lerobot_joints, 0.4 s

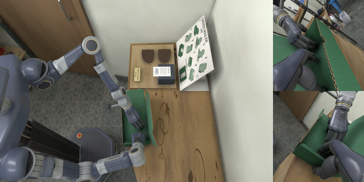R joints 7 34 -12 73 43 -98 -76, 507 -92 885, 5 -1 -100, 3 100 -1, 30, tips 16 27 124, 21 72 125, 4 72 125, -13 71 122, -28 71 109. L joints 23 95 -136 87 59 0 11, 521 42 876, 36 1 -93, -16 99 -5, 81, tips 10 5 123, 17 -85 126, 4 -96 125, -12 -97 122, -28 -97 106. Torso joints 624. Base. Camera 564 -340 2022, -2 46 -89, 99 -11 -8
{"right_j1.pos": 6.7, "right_j2.pos": 34.3, "right_j3.pos": -11.8, "right_j4.pos": 73.4, "right_j5.pos": 43.2, "right_j6.pos": -97.6, "right_j7.pos": -76.1, "right_grip.pos": 32, "right_thumb_x.pos": 15.8, "right_thumb_y.pos": 26.8, "right_thumb_z.pos": 123.8, "right_index_x.pos": 20.8, "right_index_y.pos": 72.2, "right_index_z.pos": 124.9, "right_middle_x.pos": 3.8, "right_middle_y.pos": 71.9, "right_middle_z.pos": 124.7, "right_ring_x.pos": -12.6, "right_ring_y.pos": 70.8, "right_ring_z.pos": 121.7, "right_little_x.pos": -27.7, "right_little_y.pos": 71.0, "right_little_z.pos": 109.4, "left_j1.pos": 23.1, "left_j2.pos": 94.9, "left_j3.pos": -136.1, "left_j4.pos": 86.8, "left_j5.pos": 58.9, "left_j6.pos": -0.4, "left_j7.pos": 11.3, "left_grip.pos": 84, "left_thumb_x.pos": 10.1, "left_thumb_y.pos": 5.2, "left_thumb_z.pos": 123.2, "left_index_x.pos": 16.7, "left_index_y.pos": -85.3, "left_index_z.pos": 126.1, "left_middle_x.pos": 3.9, "left_middle_y.pos": -96.4, "left_middle_z.pos": 125.1, "left_ring_x.pos": -12.2, "left_ring_y.pos": -96.8, "left_ring_z.pos": 121.7, "left_little_x.pos": -27.9, "left_little_y.pos": -97.1, "left_little_z.pos": 106.0, "t1.pos": 623.7, "forward.pos": 0.0, "left.pos": 0.0, "turn_left.pos": 0.0}

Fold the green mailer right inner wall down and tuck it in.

{"right_j1.pos": 7.3, "right_j2.pos": 35.3, "right_j3.pos": -11.5, "right_j4.pos": 71.6, "right_j5.pos": 43.7, "right_j6.pos": -98.6, "right_j7.pos": -76.4, "right_grip.pos": 9, "right_thumb_x.pos": 16.1, "right_thumb_y.pos": 35.9, "right_thumb_z.pos": 122.2, "right_index_x.pos": 20.8, "right_index_y.pos": 65.6, "right_index_z.pos": 124.5, "right_middle_x.pos": 3.8, "right_middle_y.pos": 66.5, "right_middle_z.pos": 124.4, "right_ring_x.pos": -12.7, "right_ring_y.pos": 68.9, "right_ring_z.pos": 121.7, "right_little_x.pos": -27.7, "right_little_y.pos": 68.9, "right_little_z.pos": 109.4, "left_j1.pos": 21.1, "left_j2.pos": 93.6, "left_j3.pos": -138.4, "left_j4.pos": 84.4, "left_j5.pos": 59.3, "left_j6.pos": 0.7, "left_j7.pos": 11.6, "left_grip.pos": 87, "left_thumb_x.pos": 14.9, "left_thumb_y.pos": 1.4, "left_thumb_z.pos": 124.2, "left_index_x.pos": 20.9, "left_index_y.pos": -95.8, "left_index_z.pos": 125.7, "left_middle_x.pos": 4.0, "left_middle_y.pos": -95.9, "left_middle_z.pos": 125.1, "left_ring_x.pos": -12.2, "left_ring_y.pos": -96.6, "left_ring_z.pos": 121.7, "left_little_x.pos": -27.5, "left_little_y.pos": -97.4, "left_little_z.pos": 105.8, "t1.pos": 622.3, "forward.pos": -0.1, "left.pos": -0.1, "turn_left.pos": 0.0}
